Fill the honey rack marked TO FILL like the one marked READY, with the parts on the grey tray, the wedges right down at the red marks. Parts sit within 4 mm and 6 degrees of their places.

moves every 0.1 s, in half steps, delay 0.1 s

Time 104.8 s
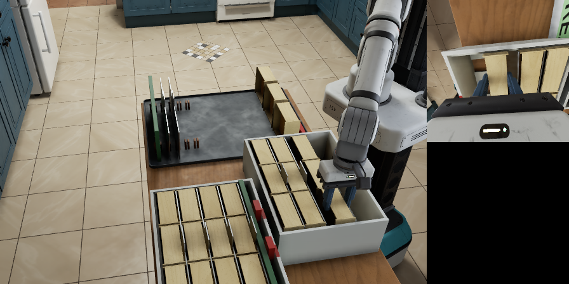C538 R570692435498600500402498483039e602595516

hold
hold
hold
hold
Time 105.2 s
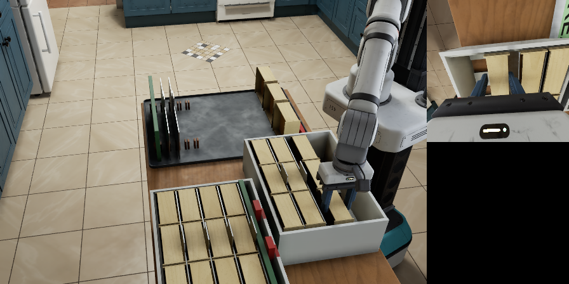C538 R570692435498600500402498483045e602596515

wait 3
R500480500
R499458502
R490444513
R477444528500500500473
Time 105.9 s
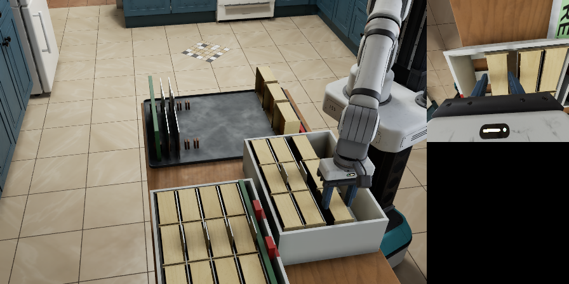C538 R570688435498600500402498483045e603595517

R456456551
R438472570
R428486580
R425496581
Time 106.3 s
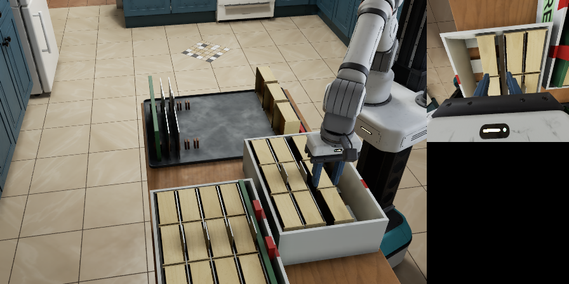C538 R561679445498600500402498483033e600588525

R426500579
R428500580
R427500582
R427500582
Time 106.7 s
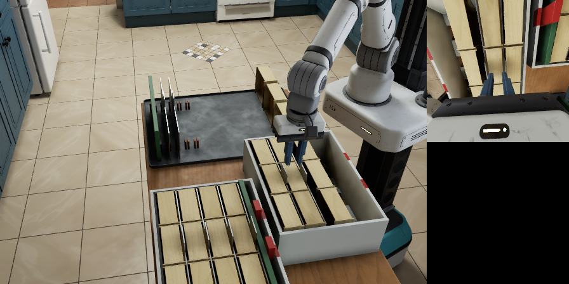C538 R545678463498600500402498482018e595584534

R428500580
R426500579
R428500580
R428500580
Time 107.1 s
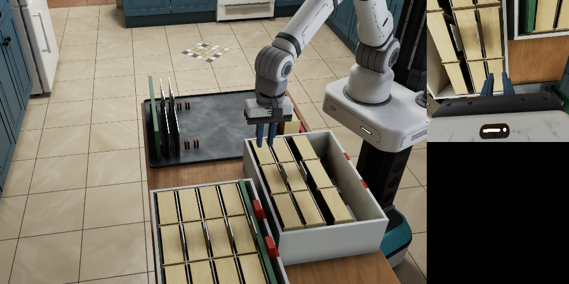C538 R528678480498600500402498483018e589582542

R428498580
R425500581
R425500581
R428500580
